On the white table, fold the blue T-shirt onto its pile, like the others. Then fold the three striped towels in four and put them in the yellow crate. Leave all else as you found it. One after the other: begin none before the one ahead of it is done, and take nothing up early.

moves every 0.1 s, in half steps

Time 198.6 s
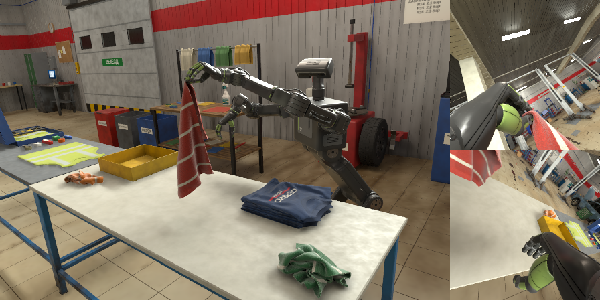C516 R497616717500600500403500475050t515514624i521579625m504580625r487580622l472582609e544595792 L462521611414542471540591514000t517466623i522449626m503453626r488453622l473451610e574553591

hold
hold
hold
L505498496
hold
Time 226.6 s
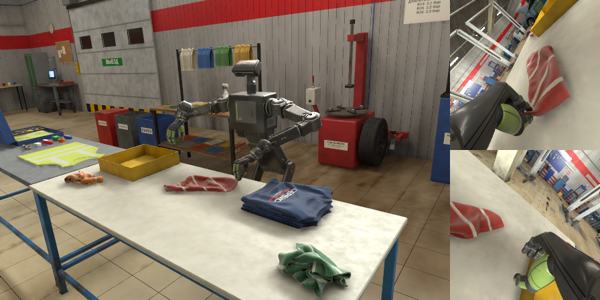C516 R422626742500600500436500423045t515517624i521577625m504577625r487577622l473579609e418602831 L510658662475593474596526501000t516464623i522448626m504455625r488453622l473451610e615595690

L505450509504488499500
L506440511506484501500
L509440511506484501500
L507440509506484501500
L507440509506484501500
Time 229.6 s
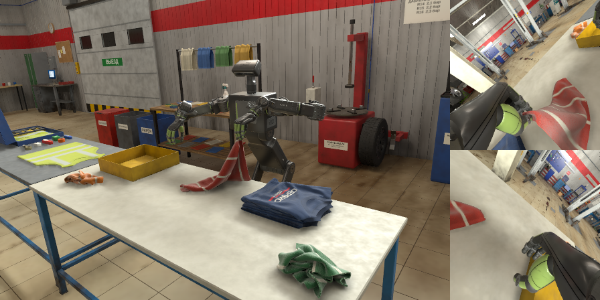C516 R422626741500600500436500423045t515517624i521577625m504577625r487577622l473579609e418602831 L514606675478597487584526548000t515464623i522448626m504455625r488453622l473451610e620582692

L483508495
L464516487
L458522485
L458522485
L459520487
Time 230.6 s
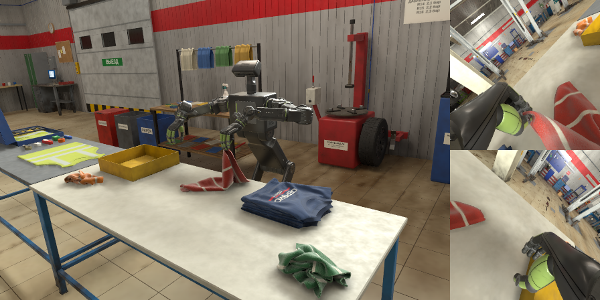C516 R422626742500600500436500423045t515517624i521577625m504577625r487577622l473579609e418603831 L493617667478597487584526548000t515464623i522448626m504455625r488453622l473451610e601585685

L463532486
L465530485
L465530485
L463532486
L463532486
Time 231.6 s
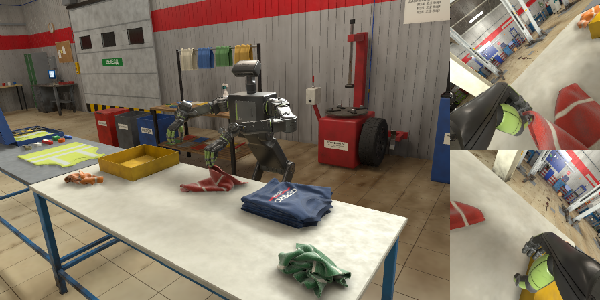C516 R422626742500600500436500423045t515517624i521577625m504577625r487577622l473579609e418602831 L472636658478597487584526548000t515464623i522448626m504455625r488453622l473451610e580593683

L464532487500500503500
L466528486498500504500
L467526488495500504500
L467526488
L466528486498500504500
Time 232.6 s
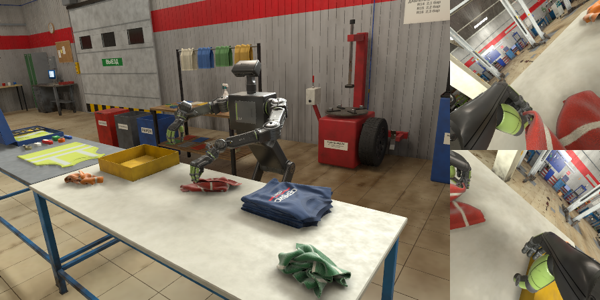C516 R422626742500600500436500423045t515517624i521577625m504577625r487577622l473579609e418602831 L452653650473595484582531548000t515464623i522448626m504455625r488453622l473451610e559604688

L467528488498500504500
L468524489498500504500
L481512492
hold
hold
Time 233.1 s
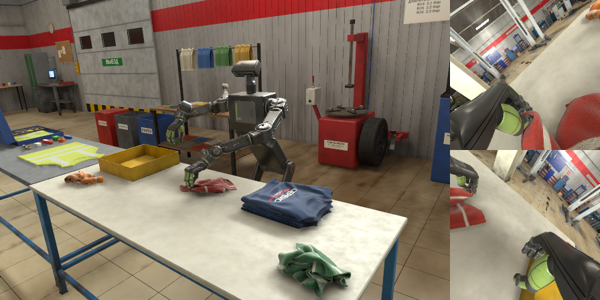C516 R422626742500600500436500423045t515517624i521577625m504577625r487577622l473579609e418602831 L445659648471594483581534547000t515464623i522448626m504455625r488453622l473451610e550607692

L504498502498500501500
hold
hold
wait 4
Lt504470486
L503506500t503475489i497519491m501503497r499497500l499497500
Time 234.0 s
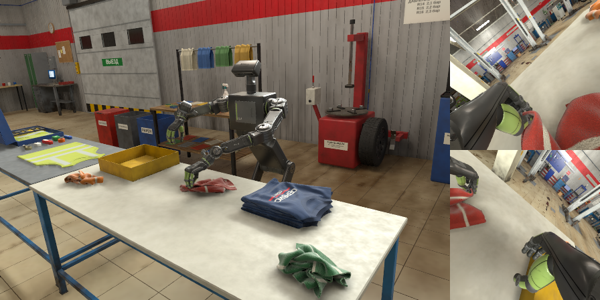C516 R422626742500600500436500423045t515517624i521577625m504577625r487577622l473579609e418602831 L445659648470594483581534547000t515464623i522448626m504455625r488453622l473451610e550607692

L503516500t501493497i499501498m500490500r499486502l496487501e491502505
L502522503t500514502i499483501m500471503r499476501l498477501
L502518503t500521502i499475500m500472501r499474501l501475500
L502512503t500523502i499479498m501477499r501485499l503483499
Lt500511500i499489498m500491498r501492498
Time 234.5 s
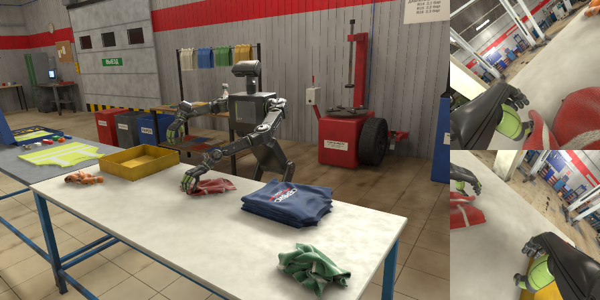C516 R422626742500600500436500423045t515517624i521577625m504577625r487577622l473579609e418603831 L445664648470594483581534547041t515481624i521425626m504425626r487425623l472424610e549609693

Lt500503500i500498499m500498500l501497499
L504496502t500499500
L504492502
L504486502i500501500
L503480500
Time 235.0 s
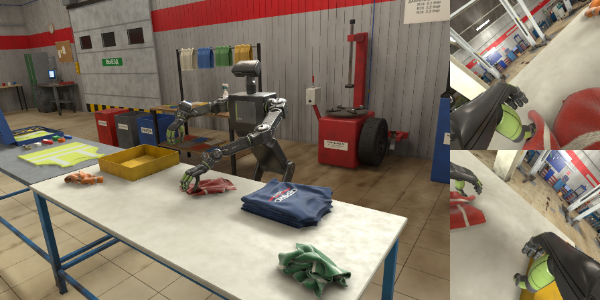C516 R422626742500600500436500423045t515517624i521577625m504577625r487577622l473579609e418603831 L445662648470594483581534547046t515483624i521423625m504423625r487422621l473421609e549608693

L503478500
L502484503
hold
hold
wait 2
L504498502
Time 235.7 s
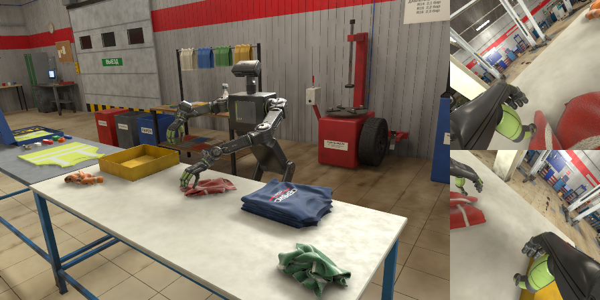C516 R422626742500600500436500423045t515517624i521577625m504577625r487577622l473579609e418603831 L445660648470594483581534547045t515483624i521423625m504423625r487422621l473421609e550607692

L506498501
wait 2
L504498502
hold
R503500498500498500500 L507494502
R505508478500488500500 L517480502502502496500
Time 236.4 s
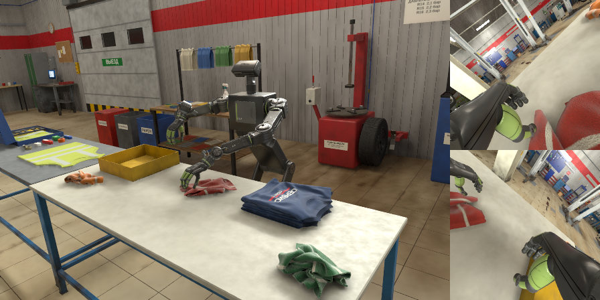C516 R422626741500600500437500423045t515517624i521577625m504577625r487577622l473579609e418603831 L446660647470594483581534547045t515483624i521423625m504423625r487422621l473421609e550607692

R506516457500476500500 L528462503505504493500
R507520448500470500500 L534456504504506492500
R509520447500470500500 L535456503504506492500
R507518448498470501500 L534456504504506492500
R506520447498470501500 L537458504505506491500
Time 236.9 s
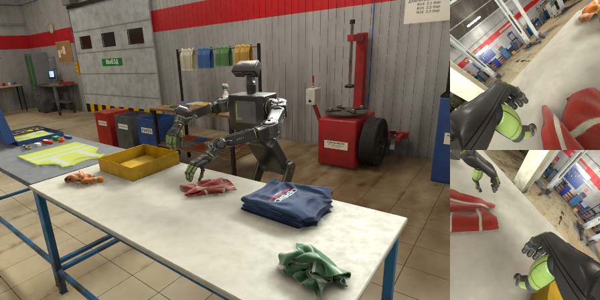C516 R423632728500600500459500409045t515517624i521577625m504577625r487577622l473579609e420606823 L454649648476596487586527544045t515483624i521423625m504423625r487422621l473421609e559599687

R508522445498470501500 L550476508505508491500
R511524443497472500500 L565494514504510492500e557486485
R512526442496472501500 L574504515504510492500e564488487
R511526443496472501500 L574504515505508493500
R511524443496472501500 L572504517505508491500
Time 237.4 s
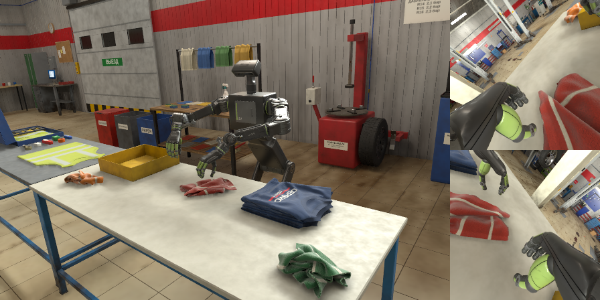C516 R425639712500600498485498401045t515517624i521577625m504577625r487577622l473579609e423609811 L470647651483598492591519538045t515483624i521423625m504423625r487422621l473421609e574595683

R511524443496472501500 L572504517505510491500
R509524444494472502500 L569502516504510492500
R509526444496472501500 L569506516504508492500
R511530450496476501500 L552514517502506493500
R513534456498482501500 L538524518502506496500
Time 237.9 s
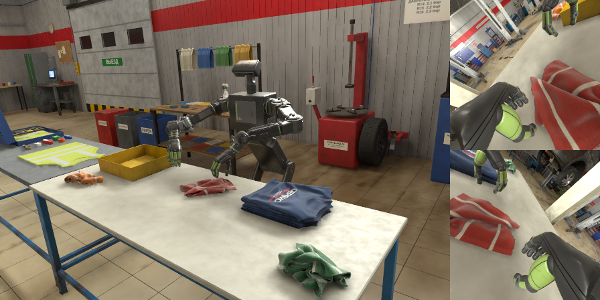C516 R429647696501600495511495401045t515517624i521577625m504577625r487577622l473579609e428611797 L488650655490599496594511531045t515483624i521423625m504423625r487422621l473421609e590595683

R514538460498484501500 L530530522502504496500
R516536459497484500500 L529528520503502498500
R516536462497482500500 L529528520502504499500
R514534460498482501500 L529528520500504497500
R513536459498484501500 L530528522500504497500e518502503
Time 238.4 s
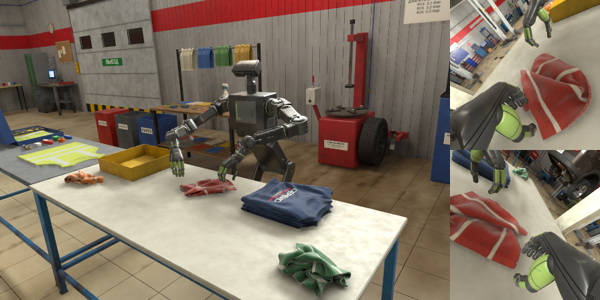C516 R433658684502600494527494404045t515517624i521577625m504577625r487577622l473579609e438613784 L497658660492600498596508528045t515483624i521423625m504423625r487422621l473421609e597598684

R514532460497486500500 L528526519
R508518478497490500500 L517514512
R503504498
hold
L498498504
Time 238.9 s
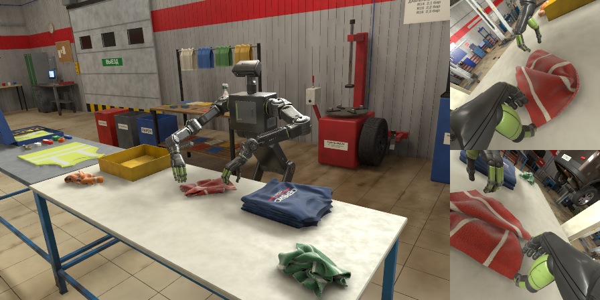C516 R435663679503600493535493406045t515517624i521577625m504577625r487577622l473579609e444612776 L501662662493600498596508527045t515483624i521423625m504423625r487422621l473421609e600598685

R500498503
hold
L500498503
L497498502
hold
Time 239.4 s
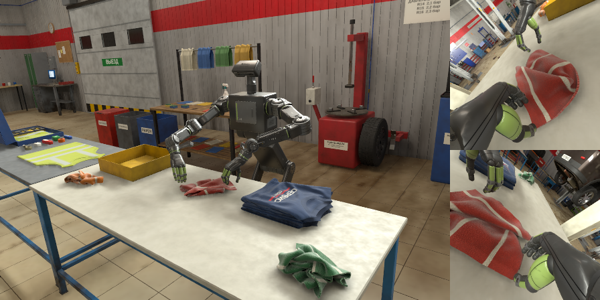C516 R435664678503600493535493406045t515517624i521577625m504577625r487577622l473579609e445612775 L500662662493600498596508527045t515483624i521423625m504423625r487422621l473421609e599598685

hold
hold
R499510508 L504508505500502500500
R497522510 L506520508
R496528511501500502500 L509524508500500497500
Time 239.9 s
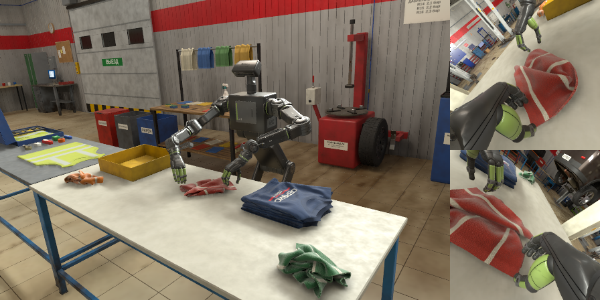C516 R434666679502600493535493406045t515517624i521577625m504577625r487577622l473579609e445613776 L501665663493600498596507526045t515483624i521423625m504423625r487422621l473421609e600599685

R497526510 L508520507
R499516508 L505512506
hold
hold
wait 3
R501496504 L497496502
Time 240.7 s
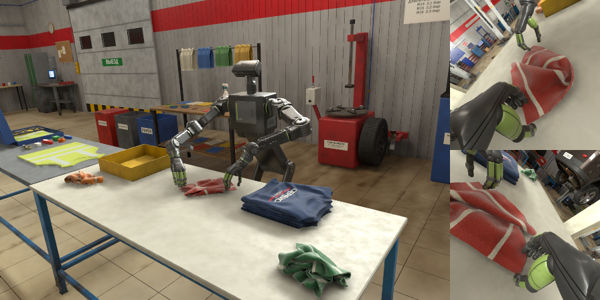C516 R434670680502600494535494406045t515517624i521577625m504577625r487577622l473579609e445614776 L502668663494600499596506526045t515483624i521423625m504423625r487422621l473421609e600600686

R502496506
hold
hold
hold
R498506504 L500506503
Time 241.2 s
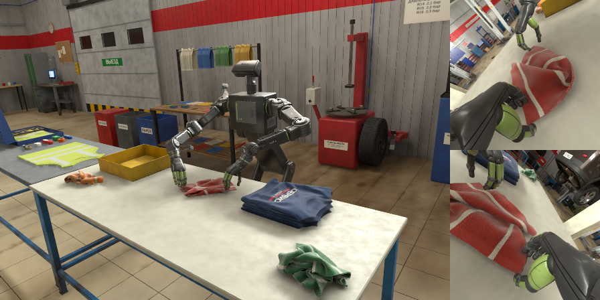C516 R434670681502600494535494406045t515517624i521577625m504577625r487577622l473579609e445615776 L502668663494600498596506526045t515483624i521423625m504423625r487422621l473421609e600600685

R498514504 L500514503
R501518504 L500518503500502500500
R502516503 L500516503
R501512504 L500510503
Rm500501501 L502506503
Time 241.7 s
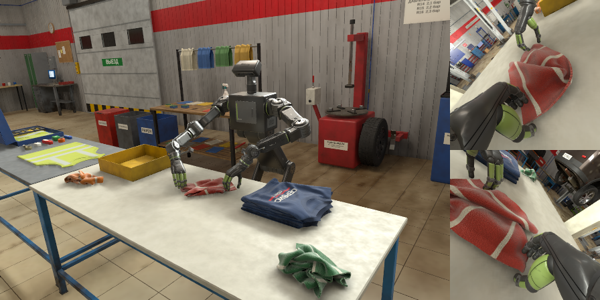C516 R434673680502600493535493406045t515517624i521577625m504576625r487577622l473579609e447615775 L501671663493600498596507525045t515483624i521423625m504423625r487422621l473421609e599602686

hold
Ri500500501
hold
R501508504t500505500i500496500m500496500r500494500l500495500 Lt500495500i500504501m500505500r500505500l500505500
R501508502i500495500 L500506503i500504500
R501510502t500505500i500495500m500495500r500494500l500495500 L497506502i500505500m500505500r500505500l500505500
R501510502t500504500i500495500m500495500r500494500l500495500 L497506502t500496500i500506500m500505500r500504500l500505500
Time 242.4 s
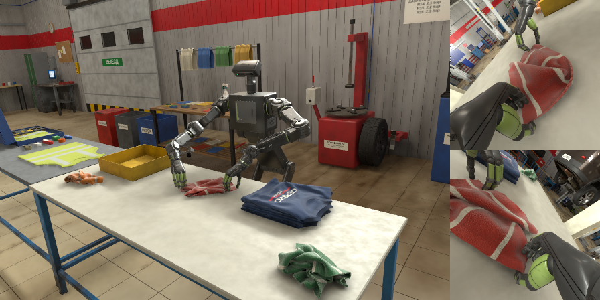C516 R434673680502600492535492407036t515521624i521573625m504572625r487571622l473574609e447615774 L501671663493600498596507525038t515480624i521426625m504428625r487427621l473426609e598602686

R501508502t500504500i500495500m500496500r500494500l500495500 L498506501t500496500m500505500r500504500l500505500
Rt500504500i500495500m500496500r500494500l500495500 L498506501t500496500i500506500m500505500r500504500l500505500
R500510503t500504500i500495500m500496500r500494500l500495500 L498506501t500496500i500506500m500505500r500504500l500505500
R501510502t500504500i500495500m500496500r500494500l500495500 L498506501t500495500i500506500m500505500r500504500l500505500
R501510502t500504500i500495500m500496500r500494500l500495500 L498508501t500495500i500507500m500505500r500504500l500505500
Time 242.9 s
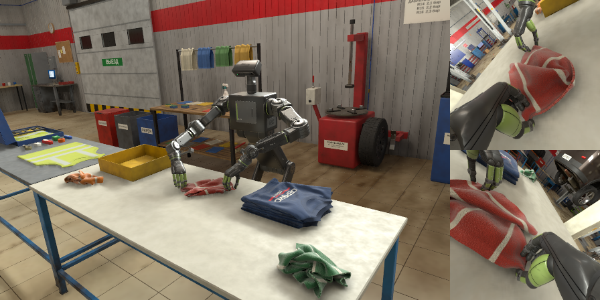C516 R435673678502600493535492407025t515527624i521567625m504566625r487561622l473566609e449613772 L500671663492600498596508525025t515474625i521433626m504435625r487434621l472434609e597602685

R500510503t500505500i500495500m500496500r500494499l500495500 L498508501t500495500i500507500m500505500r500504500l500505500
R500510503t500505500i500495500m500496501r500494499l500495500 L498508501t500495500i500507500m500505500r500504500l500505500
R500510503t500505500i500495500m500496501r500494500l500495500 L498508501t500495500i500508499m500505500r500504500l500505500
R500510503t499505500i500495500m500495500r500495500l500495500 L500508503t500495500i500508499m500506500r500504500l500505500
R500510503t499506500i500495500m500494500r500495500l500495500 L500508503t500495500i500508499m500506500r500504500l500505500
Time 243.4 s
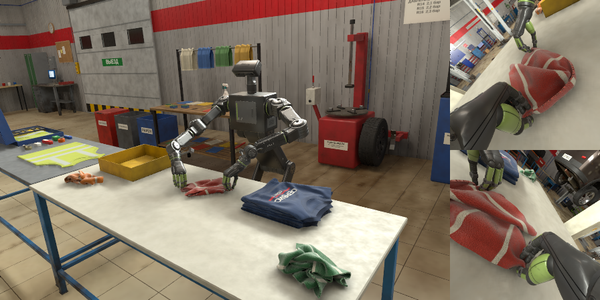C516 R435673677502600493535492407013t515532625i521561626m504560626r487552622l472558609e452611769 L498671663492600498596508525010t515467625i521441626m504443626r487440621l472442609e596602685

R501510504t500507500i500494500m500494500r500495500l500495500 L498508501t500494500i500507500m500505500r500504500l500505500
R501510504t500508500i500494500m500494500l500495500 L498508501t500494499i500501499m500506499r500504500l500505500
R501512504t500507499i500493499m501493499l500495500 L498508501t500493499m500506499r500504500l500506500
Rt499503499i500499499m501492499l500496500 Lt501496499m500506500r500505500
Rt499508498i500496499m500497499 Lt501490497i500506499m500502499r500508500
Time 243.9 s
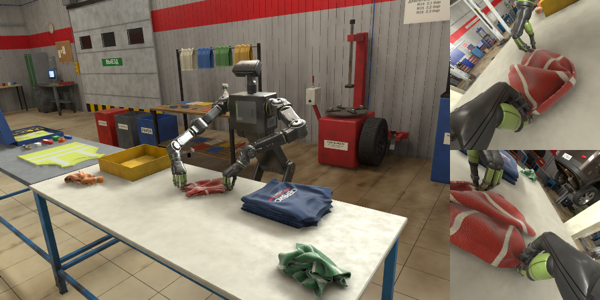C516 R436673676502600493535493406006t516535626i521556626m504555627r487547622l472550609e454609767 L497671662493600499596507525003t514465625i521445625m504449626r487446621l472450609e594603685

Rt500521493i499490497m500494497 Lt503476491i499513496m500505496
R499512508t502534485i499483493m501491494 Lt505464482i499520492m501508494
Rt504542478i499478490m501488493 L502508503t505462480i498520490m501510494
Li500520491m501510495
Rt505539479
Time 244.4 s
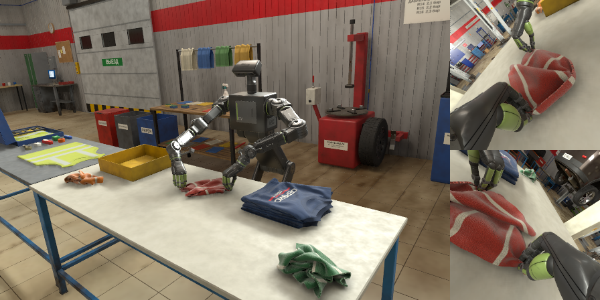C516 R436673676502600493535493407000t514539625i519556626m503553625r487547622l472549609e454609766 L497671662493600498596507525000t515461624i521447625m503451624r487453621l472451609e594603685

hold
hold
R496498511500506500500 L502496506500496500500
R496488521500508500500e443538561 L503486507498494501500
R498480527499508498500 L503476507498492501500i498522490
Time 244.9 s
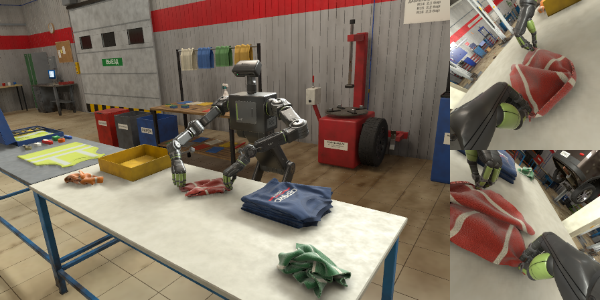C516 R435671678502600493531493405000t514540625i519556626m503553625r487547622l472549609e448613773 L497670663492600498596508528000t514450620i521448625m504453623r487453621l472451609e596602685

R501468527497510500500 L505464509498490501500t505476486
R501454530494512499500 L507454509498488504500
R502448534496514498500 L507448509498488504500e516482500
R500448536496514498500 L506448508498486504500e513482500
R498448532496514498500 L505450509498486504500e513482500
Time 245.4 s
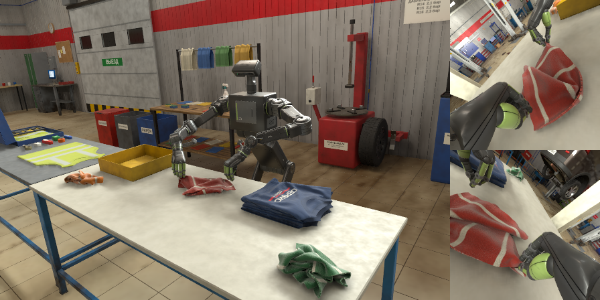C516 R435659685501599488519488403000t514540625i519556626m503553625r487547622l472549609e435616788 L499657664489599495591512539000t514450620i523449625m504453623r487453621l472451609e601598685

R498448532496514498500 L505450509498486504500r500496500l500496500
R497448535496516498500 L503448510498488504500
R497450541494518499500 L503448510498490504500t505479488i497517491m501505497
R496450547494520499500 L503450510497492502500t503487493i498513495m501503499
R496450549494520499500 L502448512495492504500t502495497i499508497m500501500
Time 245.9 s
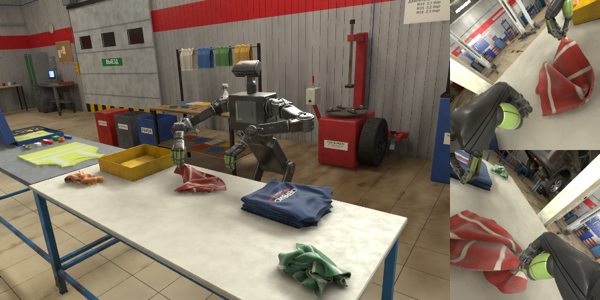C516 R433645696499599483502483401000t513540625i519556626m503553625r487547622l472549609e427614801 L500643666486599492586516548000t515450620i524449626m504453624r487449621l472447609e604594686

R496450549494520499500 L502450512497492505500t500503500i499504499m500499501
R495450548496520501500 L502452512498492504500t499507501i498500500m500498501
R495450548496520501500e483480537 L503450510498492504500t499506501
R496450547496520501500 L503448510498492504500m499497502
R496450547494520499500 L502450512497492502500i500501500
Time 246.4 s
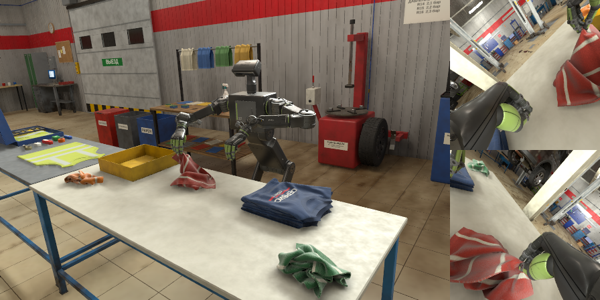C516 R432631708495598479483478404000t513540625i519556626m503553625r487547622l472549609e422610813 L501630669483598488581521554000t515454621i523447626m504453624r487449621l472447609e606591686

R495450548494520499500 L502450512495492504500t499504501
R495450548497520500500 L502450512497492505500
R496448547496520501500 L503450510497492505500m500499500
R498450542496518501500 L502450509498492504500i500501500
R500450538496516501500 L502448509497494502500t500497499i499503499m501501499
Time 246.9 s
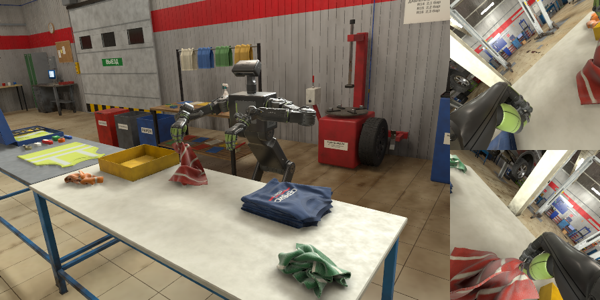C516 R430618720490596476466474410000t513540624i519556626m503553625r487547622l472549609e420606822 L501617671480597484576526560000t514457621i523448626m503450625r487449621l472447609e606587686

R502448534497512502500e497488505 L500448510497494502500t501484493i499511495m501505497e493476498
R503448533498510501500e493476508 L502450509497494502500t502478489i498513494m501507496
R503450533498512501500e492468509 L502450509497494502500t502487494i499506497m500504498
R503450533497512502500 L500448510497496502500t501498499i499497501m501502499
R505450532496510501500 L502450509497496502500t500505502i499494502m501500500
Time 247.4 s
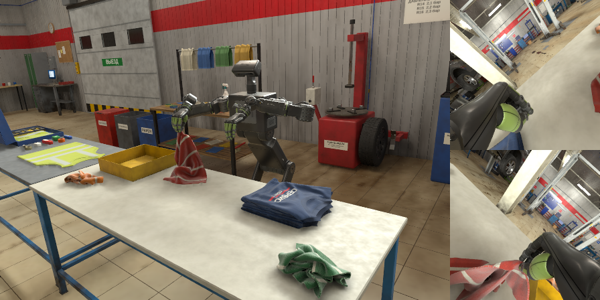C516 R430605728486595474457470415000t513540624i519556626m503553625r487547622l472549609e418600825 L501603673478596480572530562000t513454620i523452625m503450625r487449621l472447609e604582685

R503448533496512501500t507537480 L502450509497494502500
R503450533497512502500 L502450509497494502500t500504501
R503450533498510501500 L502450509498494504500i500499500m500501500
R505450532498510501500 L502448509
R505448532497512502500 L502448509497496502500
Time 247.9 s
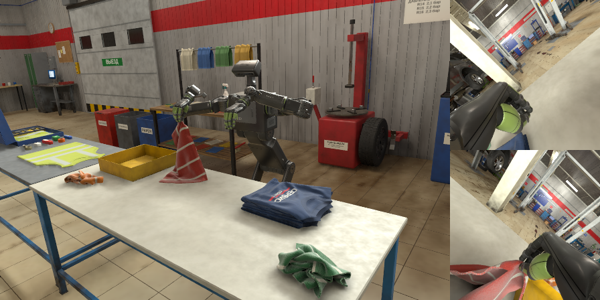C516 R431591737482594473449467421000t512541624i519556626m503553625r487547622l472549609e417594826 L501589675476594477568533565000t513457621i523449626m503450626r487449621l472447609e601577685

R503458526496510501500 L502458509497496502500
R501478514 L502480506i500501500
L501494502500498500500t499501501
hold
Lt499500501
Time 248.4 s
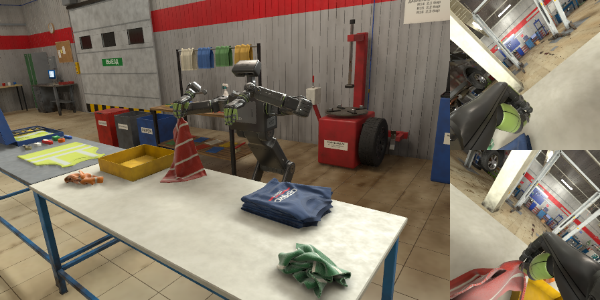C516 R431587739481594472446466423000t512541624i519556626m503553625r487547622l472549609e417591826 L501586676476594476567534567000t513457621i523449626m503450626r487449621l472447609e600574685

Lm500501499
Li499502499
L504498502
R503498500
hold
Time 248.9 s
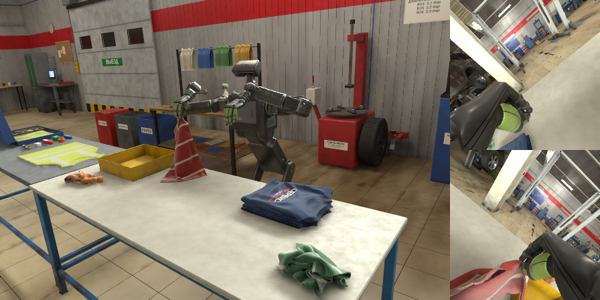C516 R431587739481594472446466423000t512541624i519556626m503553625r487547622l472549609e417591826 L501586676476594476567534566000t513457622i522449626m503450625r487449621l472447609e600574685

hold
hold
hold
hold
hold
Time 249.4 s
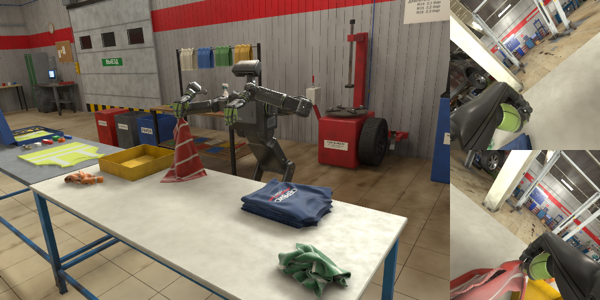C516 R431587739481594472446466423000t512541624i519556626m503553625r487547622l472549609e417591826 L501586676476594476567534566000t513457622i522449626m503450625r487449621l472447609e600574685

hold
Li499502500
hold
hold
hold
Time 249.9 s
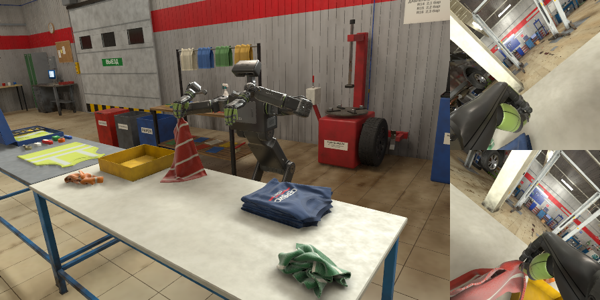C516 R431587739481594472446466423000t512541624i519556626m503553625r487547622l472549609e417591826 L501586676476594476567534566000t513457622i522449626m503450625r487449621l472447609e600574685

Li500503499
hold
hold
hold
hold
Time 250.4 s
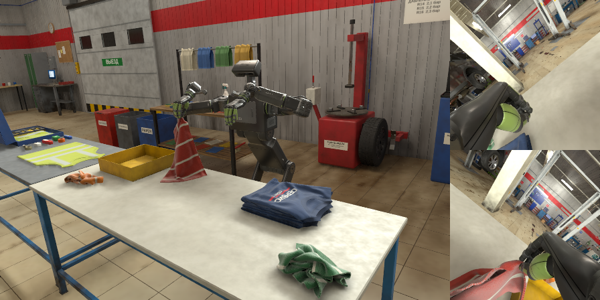C516 R431587739481594472446466423000t512541624i519556626m503553625r487547622l472549609e417591826 L501586676476594476567534566000t513457622i522450626m503450625r487449621l472447609e600574685

hold
hold
hold
hold
hold
hold
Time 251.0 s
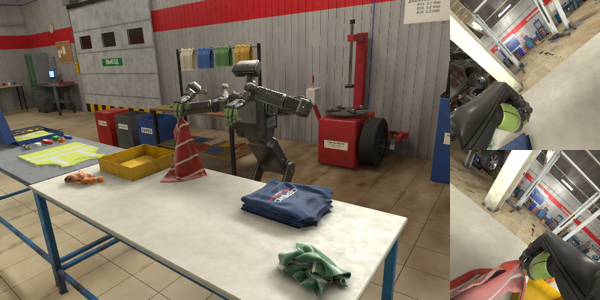C516 R431587739481594472446466423000t512541624i519556626m503553625r487547622l472549609e417591826 L501586676476594476567534566000t513457622i522450626m503450625r487449621l472447609e600574685

hold
hold
hold
hold
hold
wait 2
